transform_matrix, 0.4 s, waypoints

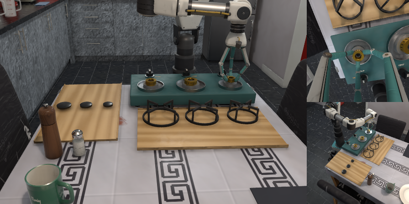R 525 -10 97, 0 0 -100, -83 -56 0, 32, tips 0 -21 199, 20 12 199, -19 11 200. Base. Camera 1538 -694 549, -86 28 -44, 30 95 1
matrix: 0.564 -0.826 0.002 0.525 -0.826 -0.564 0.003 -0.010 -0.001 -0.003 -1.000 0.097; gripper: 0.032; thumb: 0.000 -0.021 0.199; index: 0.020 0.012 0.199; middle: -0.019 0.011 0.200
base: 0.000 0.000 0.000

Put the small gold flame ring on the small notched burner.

matrix: 0.564 -0.826 0.003 0.525 -0.826 -0.564 0.003 -0.010 -0.001 -0.004 -1.000 0.090; gripper: 0.017; thumb: 0.000 -0.010 0.196; index: 0.004 0.002 0.194; middle: -0.003 0.002 0.194
